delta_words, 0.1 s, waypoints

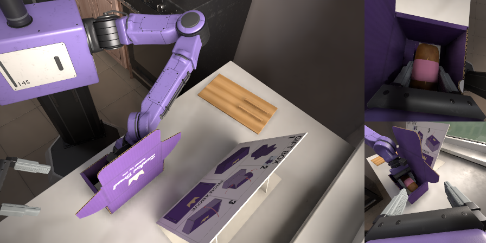R -293 605 203, 86 50 5, 10 -8 -99, 94. L -141 779 318, -35 88 -32, -68 0 73, 59. Base. Camera 828, 6 83 56, 100 -7 0

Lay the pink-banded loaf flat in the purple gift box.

R right 0 L left 4 down 17 near 2 tipnear 5 ccw 1 tipleft 6 close 1 B500500500
